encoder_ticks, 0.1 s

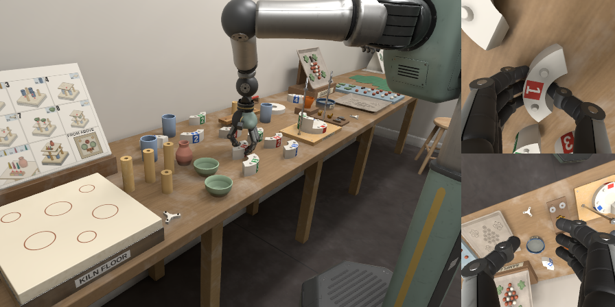R joints -28 138 27 105 -68 37 45, 501 -369 352, 0 0 -100, 0 100 0, 49, tips 0 -35 144, 23 33 146, 0 33 146, -23 33 146. L joints 92 55 -122 102 -60 -5 -5, 473 341 28, -1 1 -100, 77 63 0, 26, tips 0 20 143, 23 -20 146, 0 -24 146, -23 -20 146. Torso joints 758. Base. Camera -413 1003 536, 74 -51 -44, -55 -84 5
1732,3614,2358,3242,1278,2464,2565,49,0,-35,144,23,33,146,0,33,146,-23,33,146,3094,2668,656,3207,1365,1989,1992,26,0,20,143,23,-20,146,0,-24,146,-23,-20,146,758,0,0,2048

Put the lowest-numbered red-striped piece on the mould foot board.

1732,3614,2358,3242,1278,2464,2565,50,0,-35,145,23,33,146,0,33,146,-23,33,146,3098,2671,658,3211,1360,1990,1993,11,0,-4,132,23,-8,142,0,-7,141,-23,-9,142,758,0,0,2048
